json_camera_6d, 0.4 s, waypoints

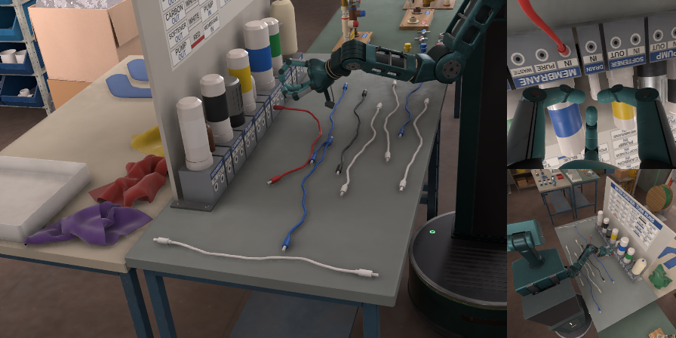R 79 -238 1836, -92 23 33, -36 -15 -92, 21, tips 0 -19 136, 16 9 137, -16 9 136. Base. Camera 850, -12 -86 -50
{"arm": {"position": [0.079, -0.238, 1.836], "rotation": [0.162, 0.962, -0.222, -0.364, -0.151, -0.919], "gripper": 0.021, "thumb": [0.000, -0.019, 0.136], "index": [0.016, 0.009, 0.137], "middle": [-0.016, 0.009, 0.136]}, "base": [0.000, 0.000, 0.000]}

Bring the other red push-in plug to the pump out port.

{"arm": {"position": [0.077, -0.228, 1.827], "rotation": [-0.127, 0.774, -0.620, -0.425, -0.608, -0.671], "gripper": 0.020, "thumb": [0.000, -0.018, 0.137], "index": [0.016, 0.009, 0.137], "middle": [-0.016, 0.009, 0.136]}, "base": [0.000, 0.000, -0.001]}
